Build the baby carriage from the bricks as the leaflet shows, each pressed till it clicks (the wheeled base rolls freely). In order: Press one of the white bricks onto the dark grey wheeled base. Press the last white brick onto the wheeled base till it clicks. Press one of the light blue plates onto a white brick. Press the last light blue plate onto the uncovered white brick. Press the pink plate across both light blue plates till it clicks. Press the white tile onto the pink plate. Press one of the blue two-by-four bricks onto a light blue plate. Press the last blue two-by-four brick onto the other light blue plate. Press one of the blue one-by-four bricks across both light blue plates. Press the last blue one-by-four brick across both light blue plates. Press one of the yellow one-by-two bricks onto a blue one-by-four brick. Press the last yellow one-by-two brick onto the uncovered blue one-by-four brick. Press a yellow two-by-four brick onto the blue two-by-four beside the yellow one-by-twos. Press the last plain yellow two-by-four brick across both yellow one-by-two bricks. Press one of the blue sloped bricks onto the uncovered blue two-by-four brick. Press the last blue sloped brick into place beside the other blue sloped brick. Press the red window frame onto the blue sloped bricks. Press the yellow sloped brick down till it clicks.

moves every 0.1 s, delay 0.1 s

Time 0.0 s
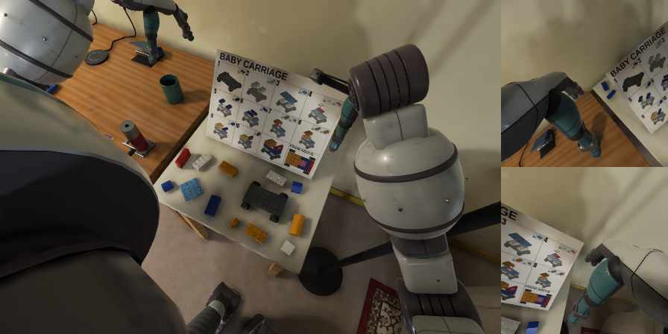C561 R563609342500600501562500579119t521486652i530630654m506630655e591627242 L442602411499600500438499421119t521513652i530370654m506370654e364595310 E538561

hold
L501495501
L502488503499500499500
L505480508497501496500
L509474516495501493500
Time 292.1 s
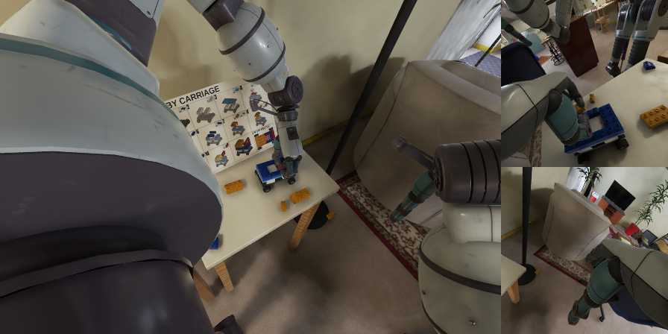C553 R597612312500600501585500552119t521486652i530630654m506630655e588629208 L527653361487599489461506592008t524462634i527422635m509446593e460513387 E558553

L499500500502500498500t500501500i500501500
L498500499504500496500t500498499i500505500
L498500499505499494500t500497499
L498500499506499494500t500496500i500505500
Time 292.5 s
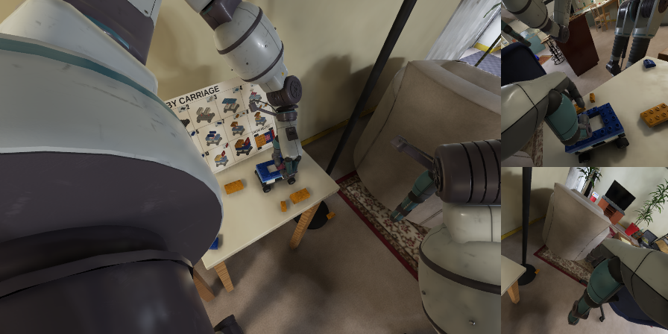C553 R597612312500600501585500552119t521486652i530630654m506630655e588629208 L527654361490599491461504592007t524462633i526423635m509446593e458513387 E558553

L498499500506500494500t500496500i500505500e481498498
L498500500505500495500i500505500
L499500500503500496500t500497500i500505500
Lt500497500i500505500
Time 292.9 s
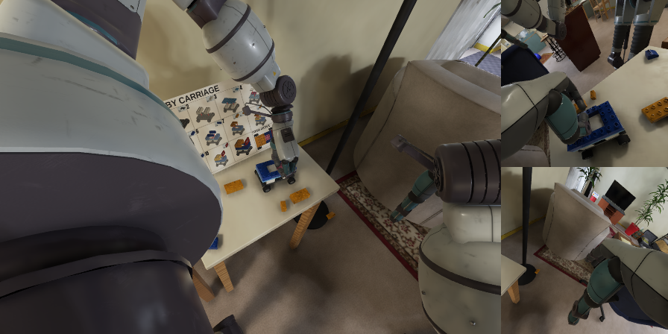C553 R597612311500600500585500552119t521486652i530630654m506630655e588629208 L526653361498600499461500592000t524457633i527430635m509446593e451511386 E558553

Lt500496500i500504500
Lt500496500
Lt500496500i500501500
L501501500t500496500
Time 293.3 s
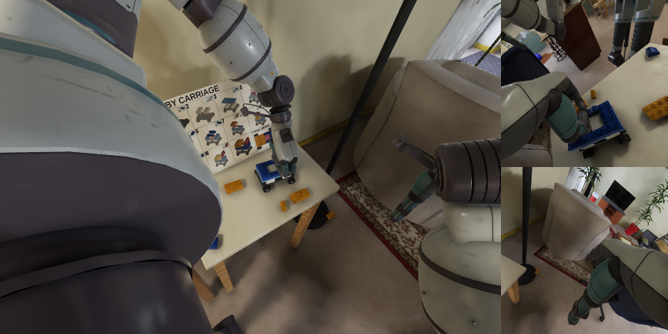C553 R597612312500600501585500552119t521486652i530630654m506630655e588629209 L526653361500600500461500592000t524453633i528434636m509446593e449511386 E558553

L502502501t501500500
L502503501t501499499i501503499m500500498
L501504500m500500496
L500505500t501496498i501505498
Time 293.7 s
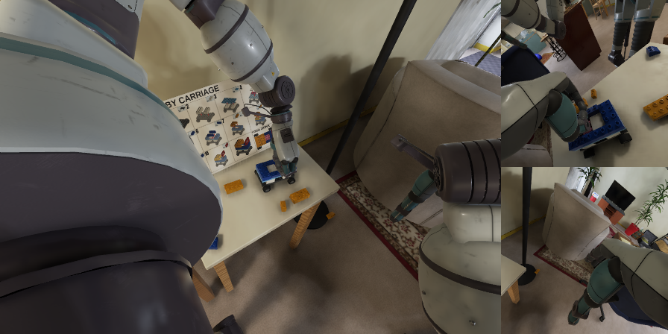C553 R597612312500600501585500552119t521486652i530630654m506630655e588629209 L527653362500600500461500592000t524452633i528435636m509446592e450512386 E558553

L500505500t500498499i500502499m500500496
L500506501m500500496
L499508501
L499509500i500500501
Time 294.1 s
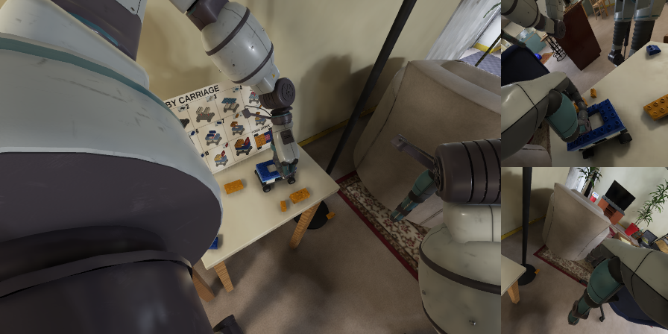C553 R597612312500600501585500552119t521486652i530630654m506630655e588629209 L527655362500600500461500592000t524452633i528436634m509446587e451513387 E558553

L500509500t500498499i500499501
L500510500
L499512500500500500500t500498500i500498502
Lt500496499i500501501
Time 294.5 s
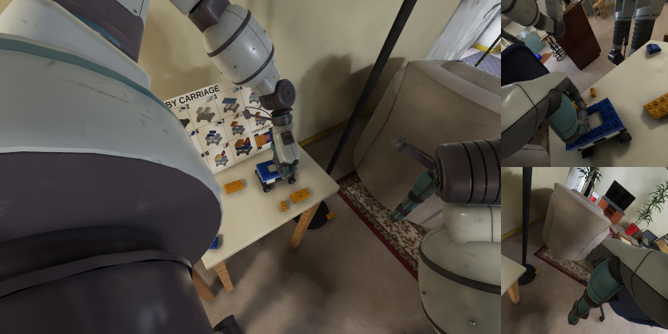C553 R597612312500600501585500552119t521486652i530630654m506630655e589629209 L527656362500600500461500592000t524453632i529438632m509446586e452514387 E558553

Lt501490497i501505499
Lt502485494i502509497m500499497
Lm500500496
Li502510496
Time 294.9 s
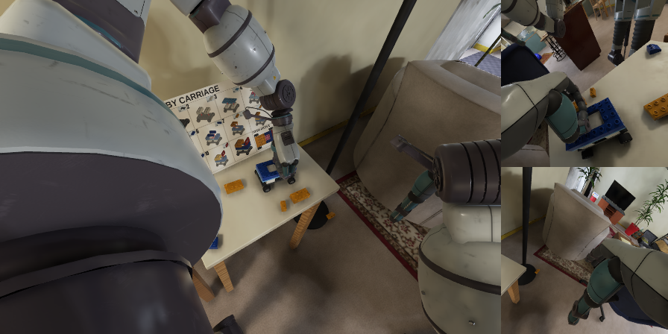C553 R597612312500600501585500552119t521486652i530630654m506630655e589629209 L527656362499600500461500592000t524454632i529438632m509446585e453514387 E558553

Li502510496m500500497
Lm500499497
hold
L498512500
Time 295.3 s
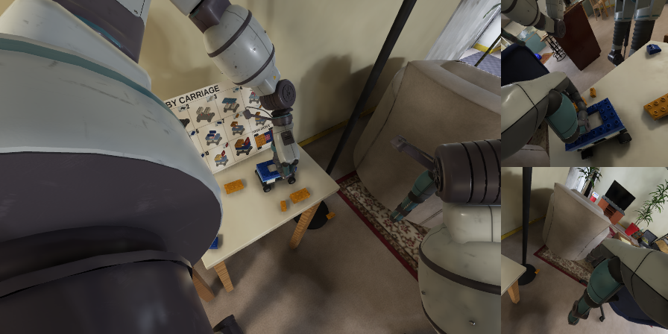C553 R597612312500600501585500552119t521486652i530630654m506630655e589629209 L527656362499600500461500592000t524453632i529438632m509445580e453514387 E558553

L498513500m500499499
hold
hold
L498510501
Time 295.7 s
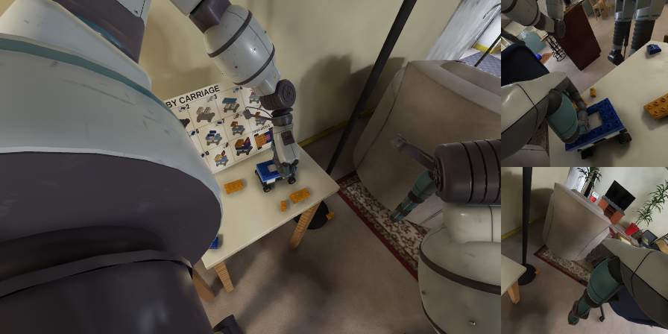C553 R597612312500600501585500552119t521486652i530630654m506630655e589629209 L528656362499600499461500592000t524454632i529438632m509444579e453514387 E558553

L498507501
L498505500
L499503500
L499503500
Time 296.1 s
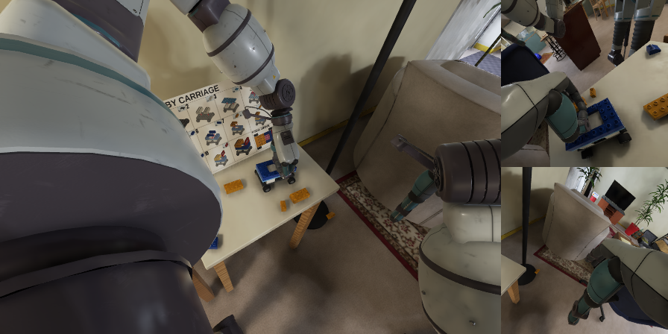C553 R597612312500600501585500552119t521486652i530630654m506630655e588629209 L527656362499600500461500592000t524453632i528438633m509444579e452513387 E558553

hold
hold
hold
L499501500t502488494i502509495m500501501
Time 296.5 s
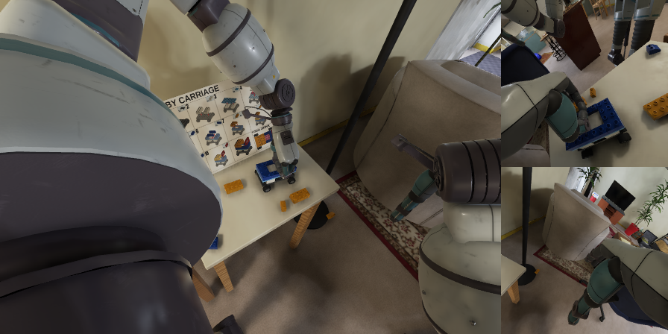C553 R597611312500600501585500552119t521486652i530630654m506630655e588629209 L527656362499600500461500592000t524452632i528438633m509444579e452513387 E558553

L499499500t501494497i501502499m500501506
L500497500t500501500i499494501m500502511
L500495499t500504501i499491502m500501507
L500495499m500500508
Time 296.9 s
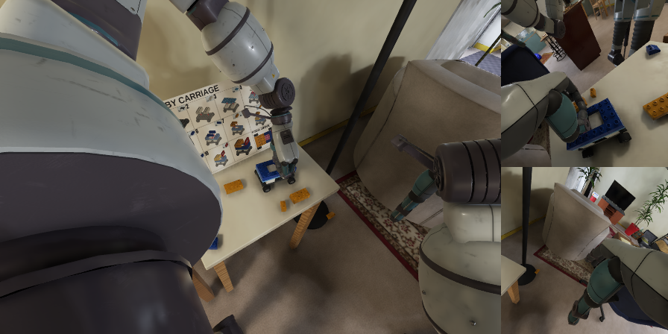C553 R597611311500600501585500552119t521486652i530630654m506630655e588629208 L527654362500600500461500592000t524452632i528434634m509446587e451513386 E558553

L500497500i499496501
hold
L500500500
hold
hold
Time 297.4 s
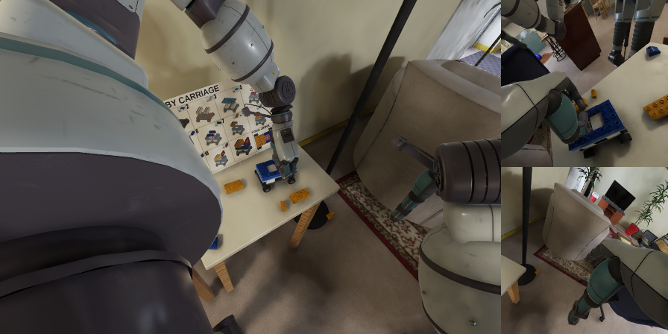C553 R597612312500600501585500552119t521486652i530630654m506630655e588629208 L527653362500600500461500592000t524455633i527428636m509446592e451512386 E558553

L499502500t500498500i500502500
L499503500t500494500i501505500
L499504500
L500504501i501505500
L500504500t500499499i500502499
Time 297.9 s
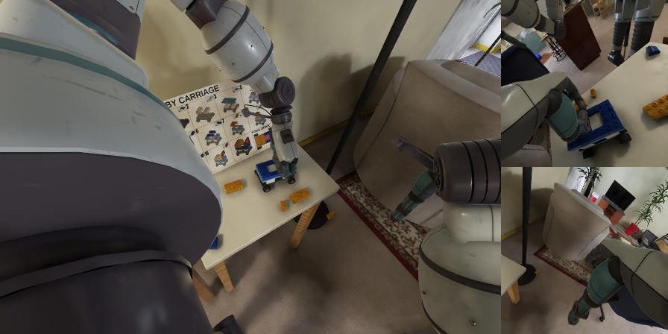C553 R597612312500600501585500552119t521486652i530630654m506630655e588629209 L527654362500600500461500592000t524451633i528432636m509446592e451512386 E558553

L500504500t501495497i501506497m500500498
L499505500t500498499i500503499m500501496
L500506500i500502500
L500508500i500501500m500500496
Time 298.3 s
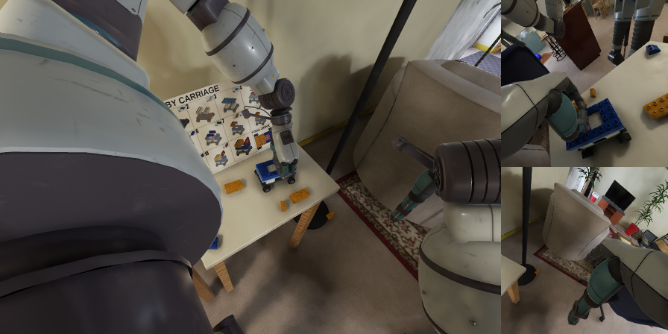C553 R597612312500600501585500552119t521486652i530630654m506630655e588629209 L527655362500600500461500592000t524450633i528435634m509446591e452513386 E558553

L499511501t501494497i501505498m500500497
L499513501t502489495i502509496m500500496
L499514501t502487494i502511495m500500496
Lm500500496
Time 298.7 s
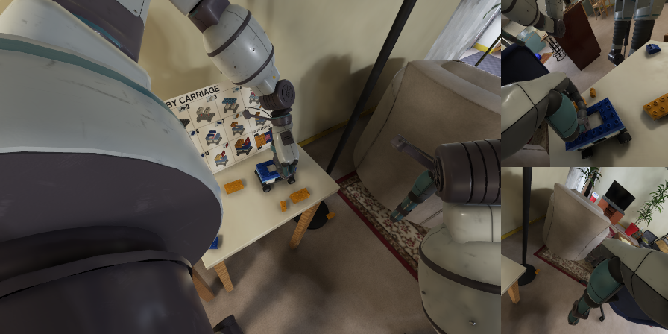C553 R597612312500600501585500552119t521486652i530630654m506630655e589629209 L527656362500600500461500592000t524450631i529436632m509446586e453514387 E558553

Lm500500496
Lm500499497
L498513501m500499497
Lm500499498
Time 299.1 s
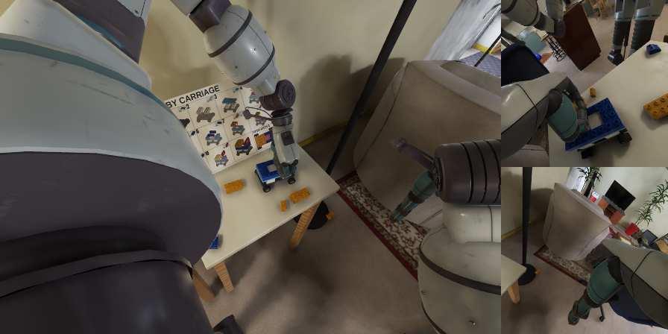C553 R597612312500600501585500552119t521486652i530630654m506630655e589629209 L527656362499600500461500592000t524450631i529436632m509446581e453514387 E558553

hold
Lm500499499
L498514501
L498515501
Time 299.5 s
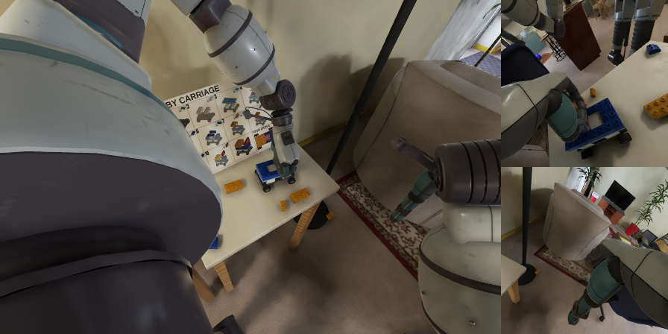C553 R597612312500600501585500552119t521486652i530630654m506630655e589629209 L527656362499600499461500592000t524450631i529436632m509444579e453514387 E558553

hold
hold
L498512501
L498508501
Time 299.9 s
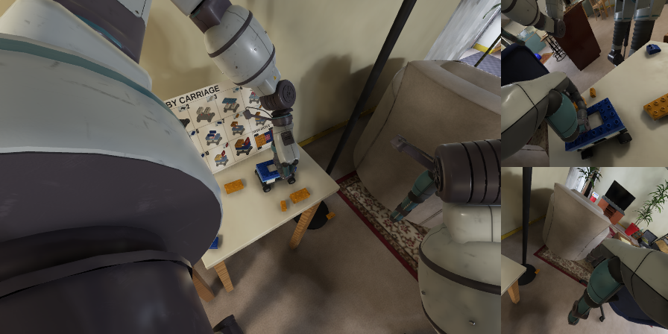C553 R597612312500600501585500552119t521486652i530630654m506630655e589629209 L527656362499600499461500592000t524450630i529436632m509444578e453514387 E558553

L498505501
L498503501
hold
hold
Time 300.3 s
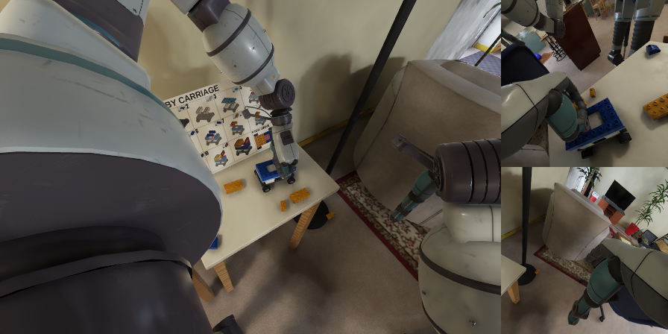C553 R597612312500600501585500552119t521486652i530630654m506630655e588629209 L527656362499600500461500592000t524449632i528436633m509444578e452513387 E558553

hold
hold
hold
hold
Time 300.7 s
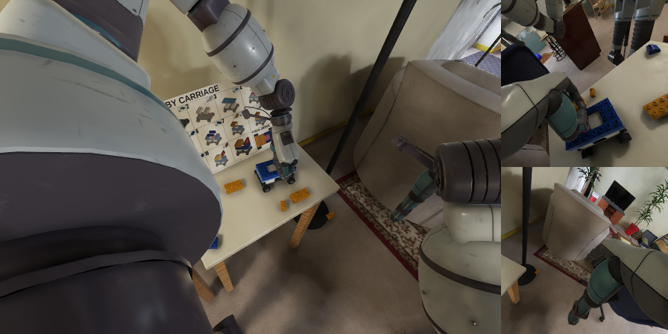C553 R597611312500600501585500552119t521486652i530630654m506630655e588629209 L527656362499600500461500592000t524449632i528436633m509444578e452513387 E558553

R500500501 L500500501500500500500i502510495
Lt502489494
L500501500i502509495
Lt502490494
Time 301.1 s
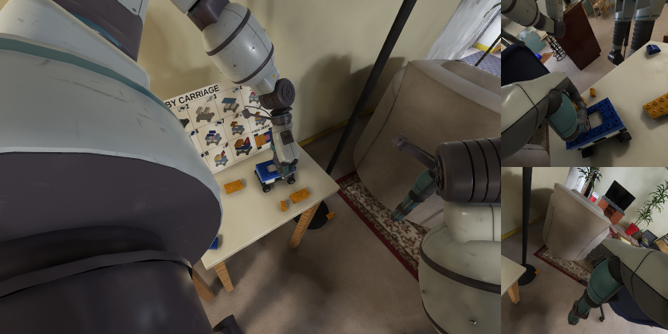C553 R597611312500600501585500552119t521486652i530630654m506630655e588629209 L527655362499600500461500592000t524449632i528435634m509444578e452513386 E558553

Li502508495
Lt501494496i500504497m500499498
Lt500499498i498500499m500499497
L500501500t500504500i497495502m500499497
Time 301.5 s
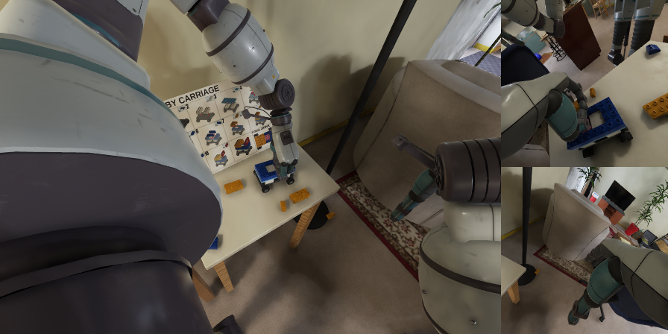C553 R597611312500600501585500552119t521486652i530630654m506630655e588629209 L527656362500600500461500592000t524449632i531436633m509443577e452513386 E558553

L500503500m500501502
L499504500m500502506
L499504499t500497499i500501500m500502507
Lt501491496i501506497
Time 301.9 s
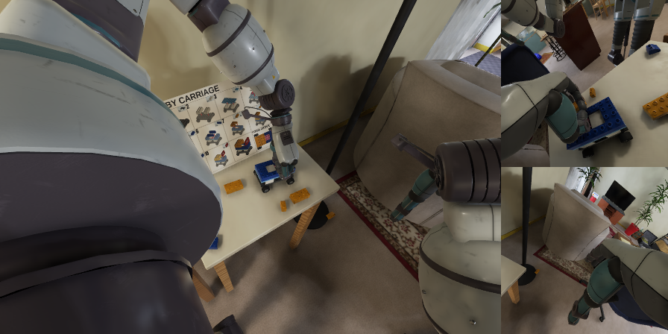C553 R597611312500600501585500552119t521486652i530630654m506630655e589629209 L527656362499600500461500592000t524453631i529434633m509445580e452513387 E558553

Lt502487495i502509496m500500501
L500503501i501509496m500499498
Lm500499497
Lt502490496i497507498
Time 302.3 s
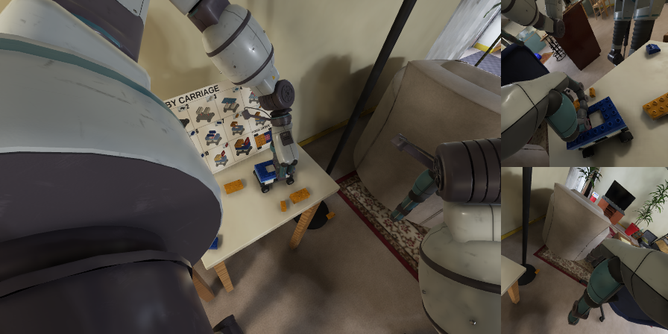C553 R597611312500600501585500552119t521486652i530630654m506630655e588629209 L527656362499600500461500592000t524449630i533437632m509444581e452513387 E558553

Li498508497m500500498
hold
Lt503489495i499509496
hold
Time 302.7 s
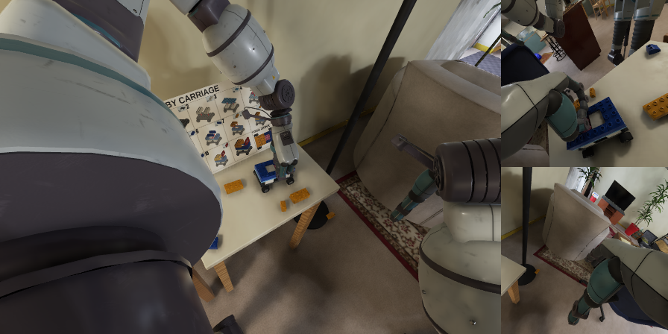C553 R597611312500600501585500552119t521486652i530630654m506630655e588629209 L527656362499600500461500592000t524449631i533437632m509444579e452513387 E558553

L500501499t502490496i496507497
L500495497500501500500t501501501i495499500m500501505
L501489490500503499500t501514502i494483502m500501511
L504487475499507499500t501520502i497479501m500499510
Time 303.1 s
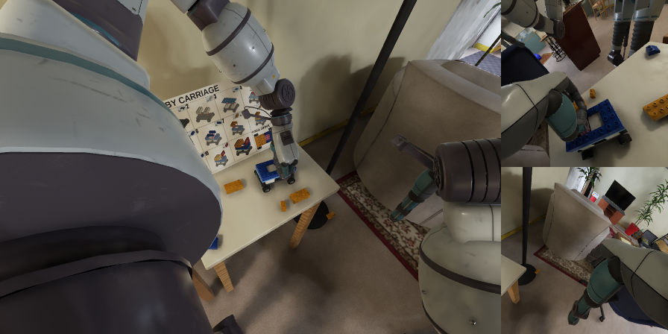C553 R597611312500600501585500552119t521486652i530630654m506630655e588629209 L527654361500600500462500593000t523451632i528435634m509445582e452512386 E558553

L506493461498511500500t501518500i497480501m500499508
L507505453498513500500t500511500m500500505
L507518456498514499500
L505529466497513499500
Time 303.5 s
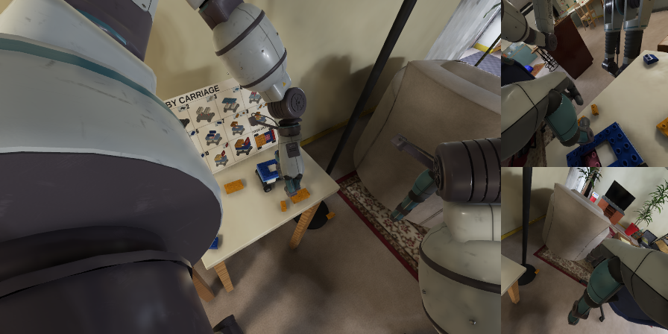C553 R597611312500600501585500552119t521486652i530630654m506630655e588629209 L529654344500600498477502597021t524470633i525413635m509445592e460510386 E558553

L504533478498511500500
L501530490498507500500
L500520496
L499510500
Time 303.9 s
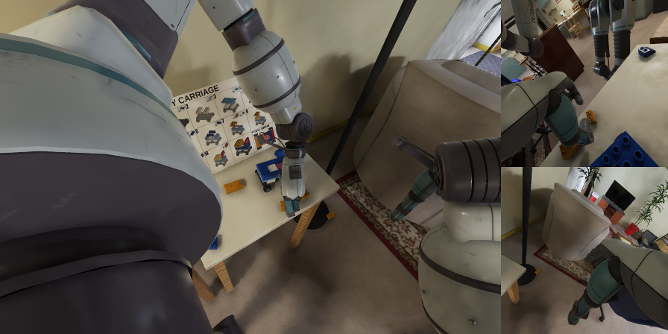C553 R597611312500600501585500552119t521486652i530630654m506630655e588629209 L530666336500600495491505599022t524471633i525413635m509445593e474518387 E558553

L500502500500500499500
hold
hold
L500504501
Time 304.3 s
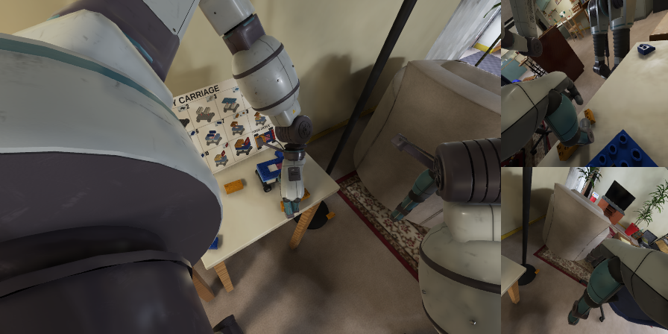C553 R597611312500600501585500552119t521486652i530630654m506630655e589629209 L530667336501600495491505599022t524471633i525413635m509445593e474521388 E558553

L499507502
L499509502
L499508501
L499506500
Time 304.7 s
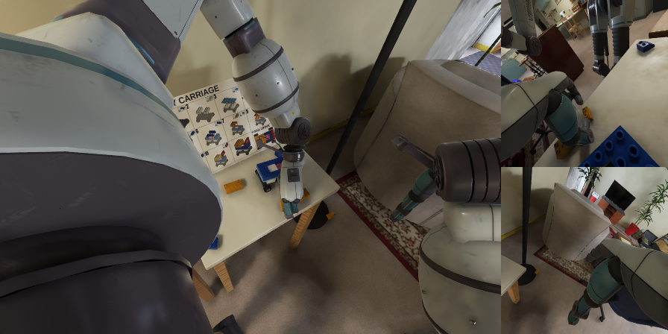C553 R597611312500600501585500552119t521486652i530630654m506630655e588629209 L530670337501600495491505599022t524471633i525413635m509445593e475523388 E558553

L500504500
hold
hold
hold
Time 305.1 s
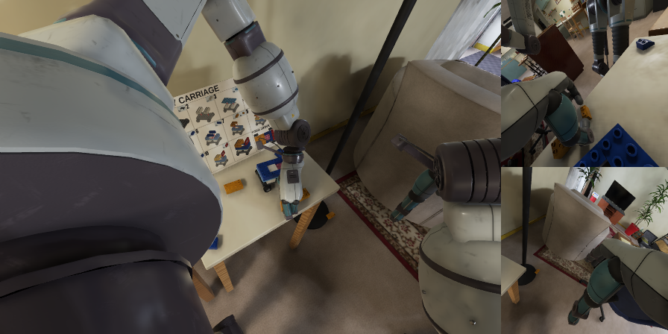C553 R597611312500600501585500552119t521486652i530630654m506630655e588629209 L530671337501600495491505599022t524471633i525413635m509445593e475524388 E558553

Lt500496500i500503501
Lt500495500i500504501
Li500505500
Li501505500
Lt500498500i501505500
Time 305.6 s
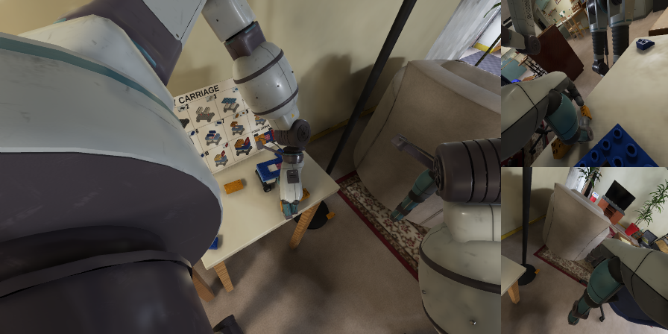C553 R597611312500600501585500552119t521486652i530630654m506630655e588629209 L530671337501600495491505599015t524467633i526417635m509445593e475524388 E558553

Li501505500
Lt500502500i500501500
Lt500499498i500503498m500500499
Lt501496498i501505497m500501496
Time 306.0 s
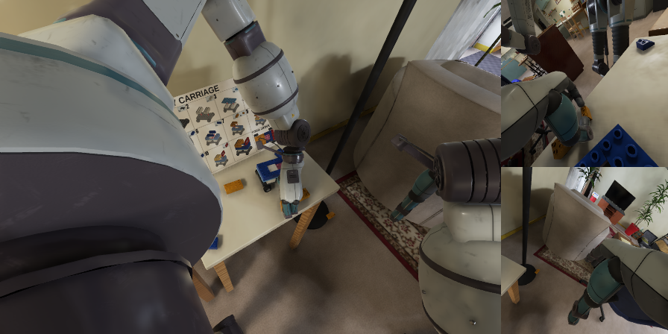C553 R597611312500600501585500552119t521486652i530630654m506630655e588629209 L530671337501600495491505599014t524467634i526421636m509445593e475524388 E558553

Lt501494498i501506497
Lm500500496
Lt500493498i501508497m500500496
Lm500500496
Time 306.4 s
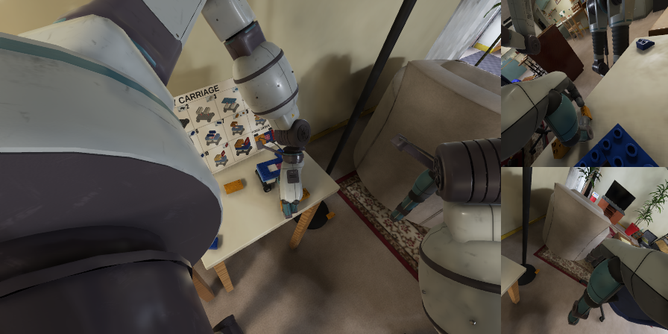C553 R597611312500600501585500552119t521486652i530630654m506630655e588629209 L530671337501600495491505599013t524466633i526420635m509446588e475524388 E558553

Lm500500496
hold
L500496500500501500500m500500496
L500489500500502500500e495491500
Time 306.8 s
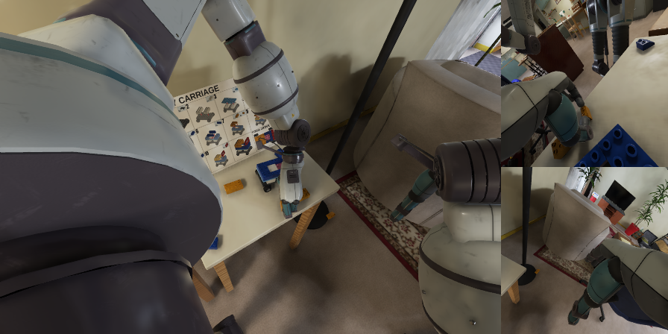C553 R597611312500600501585500552119t521486652i530630654m506630655e588629209 L530671337501600495491505599013t524466634i526420635m509446584e475524388 E558553

L500480501500506500500m500500496e496485499
L499475502500512500500e503480497
L499472504500517500500t500493497m500499498e510477495
L499473506501519501500e510477495
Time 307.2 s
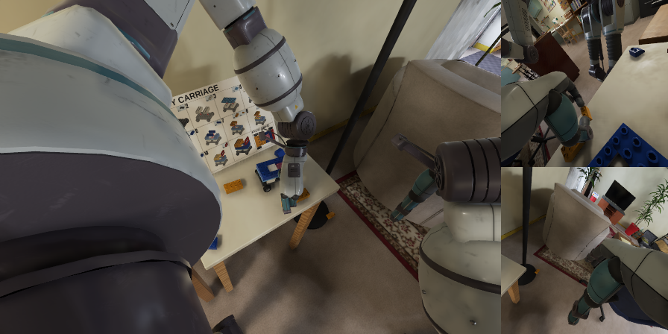C553 R597611312500600501585500552119t521486652i530630654m506630655e589629209 L530662337501600495503505600013t524466634i526421635m509446579e474518387 E558553

L497475508501519501500e509480495
L496477511500519501500
L496478514500519501500
L495480516500519501500
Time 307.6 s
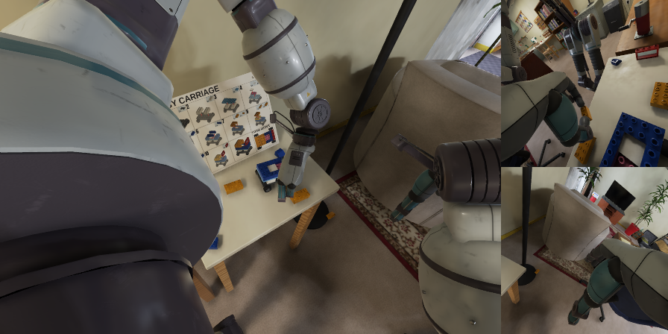C553 R597612312500600501585500552119t521486652i530630654m506630655e588629209 L528652341500600495530505595013t524466634i526421635m509445579e477510386 E558553

L494481518501520501500
L494484520501520501500
L493487521501520501500
L492490523500519501500
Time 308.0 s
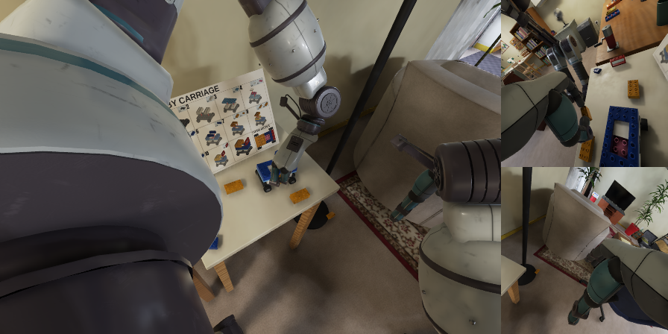C553 R597612312500600501585500552119t521486652i530630654m506630655e588629209 L526645349499600496555504583013t524466634i526421635m509445579e479504384 E558553

R500500500 L492493524501519501500
L492496525501519501500
L492498525501520501500
L492501524501520500500
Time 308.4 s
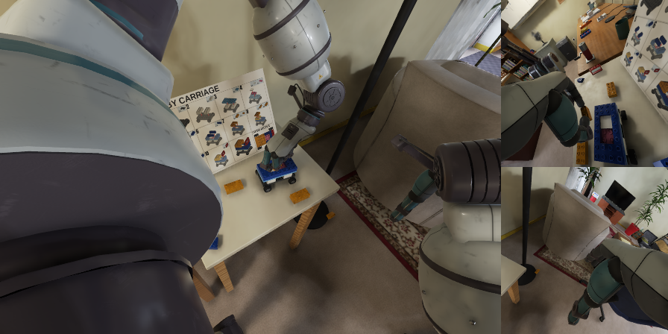C553 R597612312500600501585500552119t521486652i530630654m506630655e588629209 L522642359497600496575504565013t524466634i526421635m509445579e481500382 E558553

L492506523501520500500
L492511522501519501500
L494515518501516501500
L497517512501511500500
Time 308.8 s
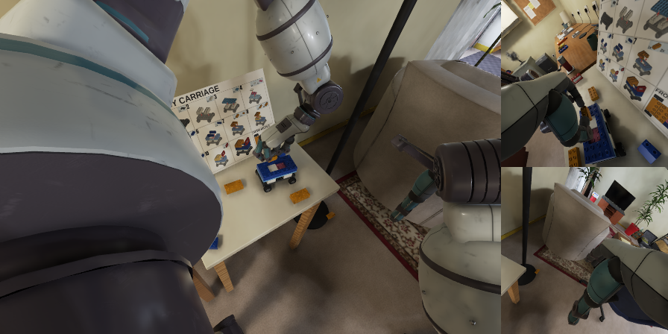C553 R597612312500600501585500552119t521486652i530630654m506630655e589629209 L519645368496600497590504542013t524466634i526421635m509445579e484500382 E558553

L498515505501506500500
hold
hold
L500500500500500500500
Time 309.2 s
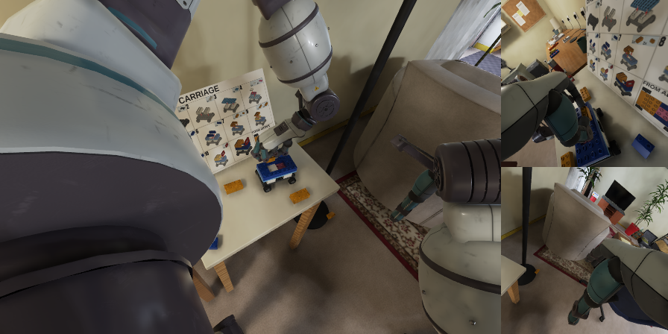C553 R597612312500600501585500552119t521486652i530630654m506630655e588629208 L518650370496600498593504535013t524466634i526421635m509445579e488503382 E558553

hold
hold
L501501500e494506503
L501502500501499500500e491510505
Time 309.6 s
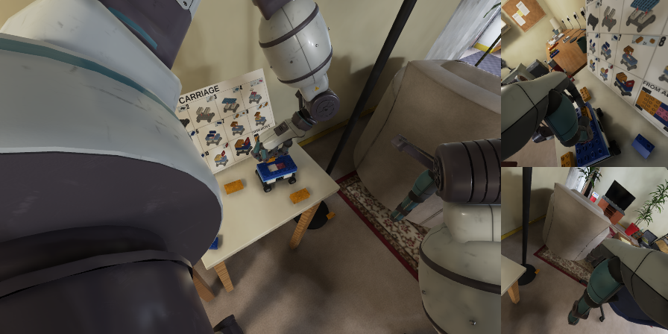C553 R597612312500600501585500552119t521486652i530630654m506630655e588629209 L518650370496600498593504535013t524466634i526421635m509445579e488503382 E558553

L500504500e491510505
Le493506503
L499502500
hold
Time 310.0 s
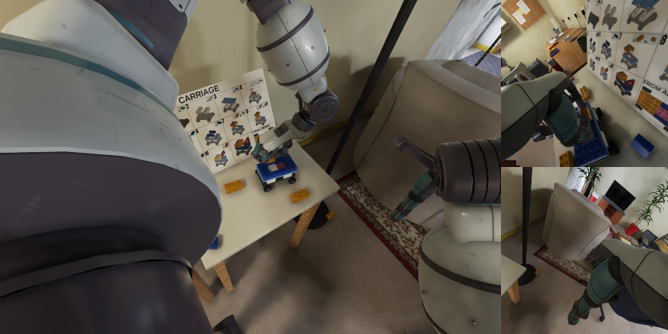C553 R597611311500600500585500552119t521486652i530630654m506630655e588629209 L518651370496600499593504536013t524466634i526421635m509445579e485506383 E558553

hold
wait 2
L500500499
L501501499501500500500
L501501499
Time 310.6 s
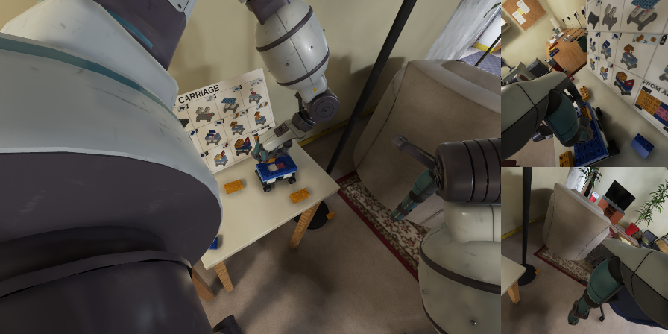C553 R597611312500600501585500552119t521486652i530630654m506630655e588629209 L518650370496600499593504536013t524466634i526421635m509445579e484506383 E558553

L500502499
L499502500
L499502502
hold
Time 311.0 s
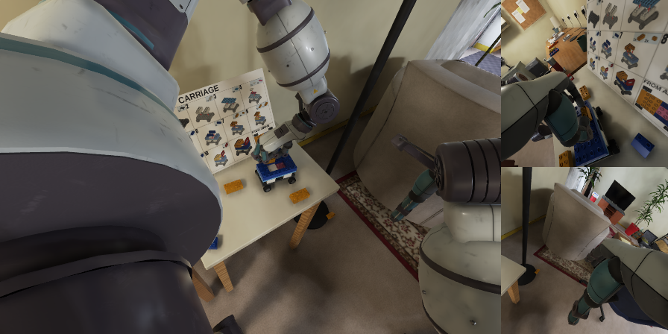C553 R597611312500600501585500552119t521486652i530630654m506630655e588629209 L518651370496600500593504536013t524466634i526421635m509445579e485506383 E558553

L500502501
L500503500
L500506499
L500508500
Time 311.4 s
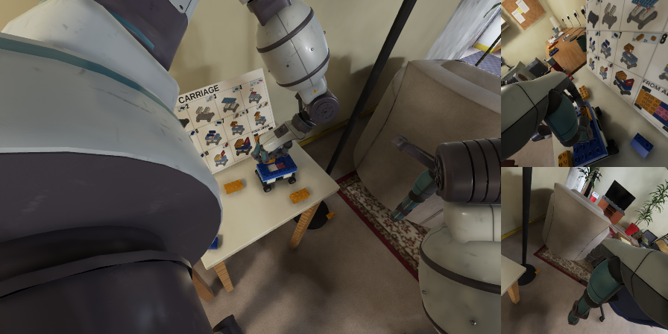C553 R597611312500600501585500552119t521486652i530630654m506630655e588629209 L518651370496600500593504536013t524466634i526421635m509445579e485507383 E558553

L500508500
L500508501
L500508501
L500508501
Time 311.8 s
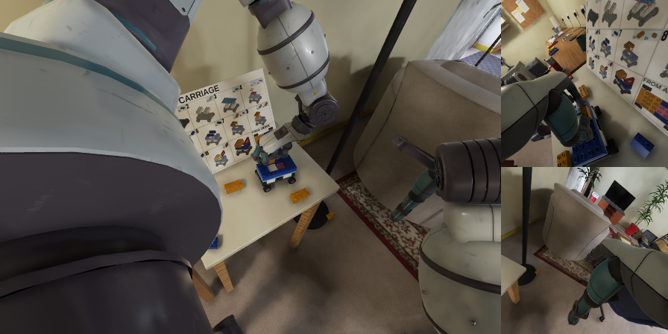C553 R597611312500600501585500552119t521486652i530630654m506630655e588629209 L518653370496600500593504536013t524466633i526420635m509445579e486508384 E558553

hold
hold
Lt500494497i501508498m500499500
hold
